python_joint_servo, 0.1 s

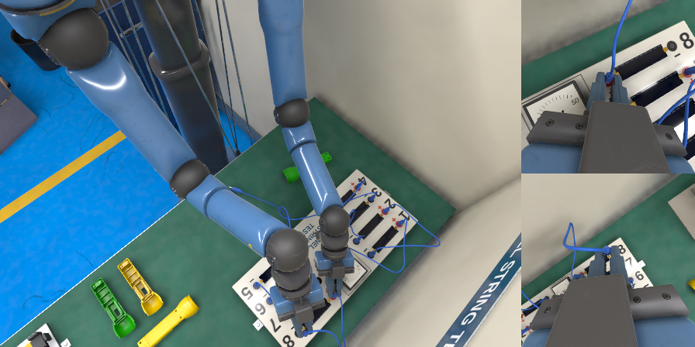R joints -17 31 89 -16 -88 26, 696 -95 256, 56 -12 -82, -23 -97 -1, 11. L joints -12 19 68 12 -46 -18, 675 50 55, 62 -29 -73, -43 -90 0, 12. Torso joints 737. Base. Camera 657 -171 1011, -38 22 -90, 51 86 -1
right.servo_j([-0.293, 0.546, 1.550, -0.283, -1.543, 0.454])
right.gripper.move(0.011)
left.servo_j([-0.217, 0.334, 1.188, 0.212, -0.798, -0.318])
left.gripper.move(0.012)
torso.move(0.737)
base.move(0.000, 0.000, 0.000)

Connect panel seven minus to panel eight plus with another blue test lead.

right.servo_j([-0.292, 0.548, 1.543, -0.282, -1.540, 0.454])
right.gripper.move(0.000)
left.servo_j([-0.215, 0.338, 1.161, 0.220, -0.783, -0.331])
left.gripper.move(0.000)
